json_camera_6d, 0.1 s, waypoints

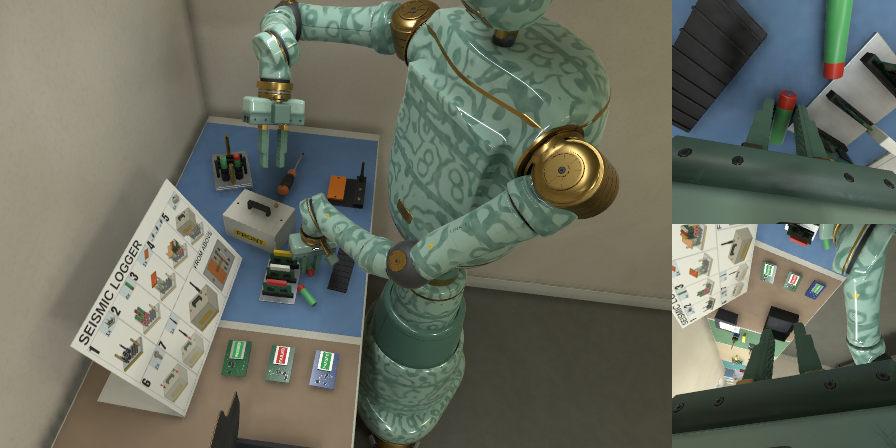R -126 -125 960, -8 95 29, 88 -8 48, 23. L -70 112 1261, -13 66 74, -94 15 -30, 24. Base. Camera 1040, 5 -66 -75
{"right": {"position": [-0.126, -0.125, 0.960], "rotation": [-0.478, -0.292, 0.828, 0.875, -0.078, 0.478], "gripper": 0.023}, "left": {"position": [-0.070, 0.112, 1.261], "rotation": [0.304, 0.735, -0.606, -0.944, 0.145, -0.297], "gripper": 0.024}, "base": [0.000, 0.000, 0.000]}

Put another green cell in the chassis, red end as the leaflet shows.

{"right": {"position": [-0.126, -0.125, 0.960], "rotation": [-0.478, -0.293, 0.828, 0.875, -0.078, 0.478], "gripper": 0.023}, "left": {"position": [-0.069, 0.112, 1.260], "rotation": [0.290, 0.735, -0.613, -0.949, 0.138, -0.284], "gripper": 0.011}, "base": [0.000, 0.000, 0.001]}
